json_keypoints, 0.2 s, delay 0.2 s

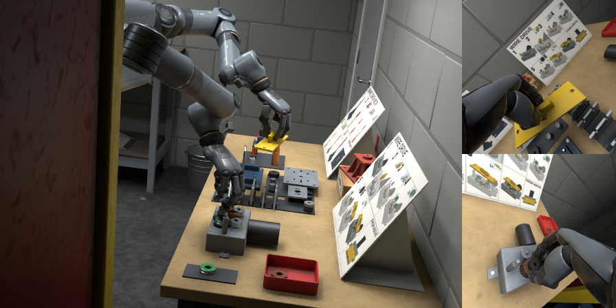R 483 -126 950, 0 0 -100, 85 -53 0, 32, tips 17 23 123, 26 72 125, 6 71 125, -13 40 66. L 507 193 1044, 0 -1 -100, -100 5 0, 7, tips 17 -34 123, 24 -58 125, 6 -57 124, -14 -43 56. Base. Camera 928 -1528 1534, -29 91 -30, 94 33 10
{"right": {"points": [483.0, -126.2, 1069.8, 460.7, -112.0, 949.9, 505.1, -140.0, 949.8], "thumb": [17.0, 22.5, 123.1], "index": [25.8, 71.6, 124.9], "middle": [5.6, 71.4, 124.5], "ring": [-13.1, 40.4, 66.3]}, "left": {"points": [506.5, 193.9, 1164.2, 493.3, 193.8, 1044.2, 520.4, 192.5, 1044.3], "thumb": [17.3, -33.6, 123.0], "index": [24.4, -57.5, 124.9], "middle": [5.6, -57.0, 124.4], "ring": [-13.6, -43.3, 55.8]}, "base": [0.0, 0.0, 0.000]}

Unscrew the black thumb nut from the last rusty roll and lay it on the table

{"right": {"points": [483.1, -124.5, 1069.6, 480.0, -98.8, 949.6, 485.3, -150.9, 949.7], "thumb": [16.9, 22.6, 123.1], "index": [26.2, 71.8, 124.8], "middle": [5.6, 71.3, 124.5], "ring": [-13.3, 40.0, 66.1]}, "left": {"points": [506.0, 192.2, 1164.8, 496.5, 192.1, 1044.8, 516.5, 191.2, 1044.9], "thumb": [23.8, -73.6, 102.0], "index": [22.4, -34.1, 113.7], "middle": [5.6, -38.8, 114.3], "ring": [-13.4, -43.4, 55.8]}}
